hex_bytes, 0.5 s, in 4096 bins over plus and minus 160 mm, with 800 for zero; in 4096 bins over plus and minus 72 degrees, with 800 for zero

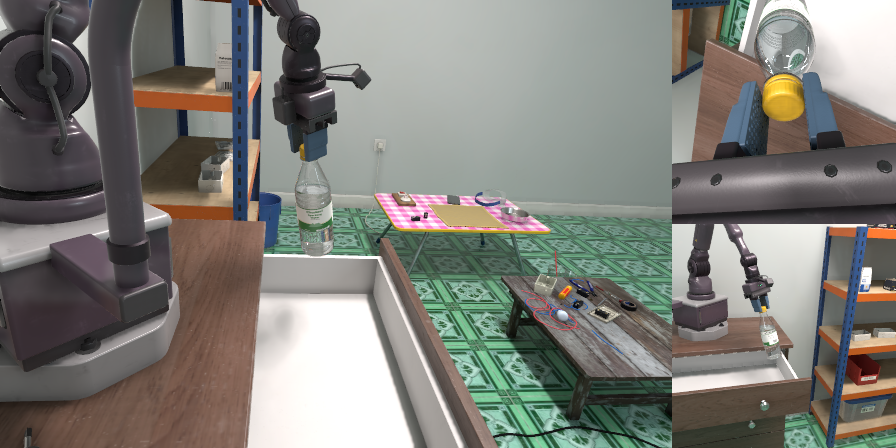R -33 166 741, 11 96 26, 63 14 -77, 31. Camera 1148, 3 37 93, 100 -8 0

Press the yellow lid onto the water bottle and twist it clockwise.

87EAD8BFE82C923459FFF
